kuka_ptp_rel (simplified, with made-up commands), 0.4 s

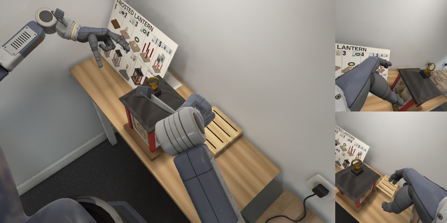R joints 55 72 -74 129 55 -82 67, 426 -108 348, 4 29 -96, 100 6 6, 60, tips 15 9 124, 24 84 126, 6 84 126, -10 40 66, -22 39 60. L joints 80 50 -71 85 107 -69 -2, 489 255 291, -8 -83 -55, -99 15 -8, 96, tips 15 10 124, 24 -103 125, 6 -104 125, -10 -40 66, -22 -39 59. Torso joints 690. Base. Camera 138 -306 900, 42 36 -83, 67 -74 1

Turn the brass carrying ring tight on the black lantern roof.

END
